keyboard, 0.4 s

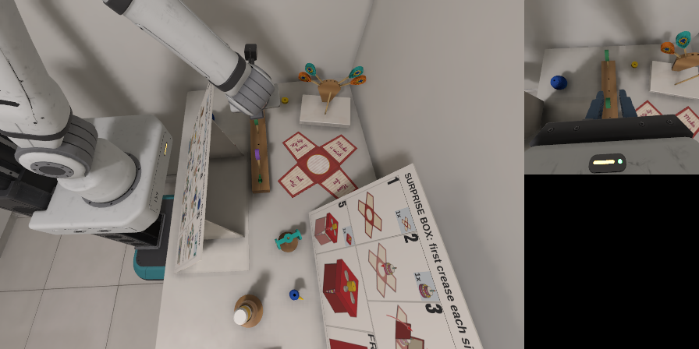R -49 483 447, -2 80 60, 100 -4 8, 28. Camera 636, -7 90 44, 100 7 0

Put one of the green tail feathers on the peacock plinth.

> a3 f6 s4 i1 e2 j2
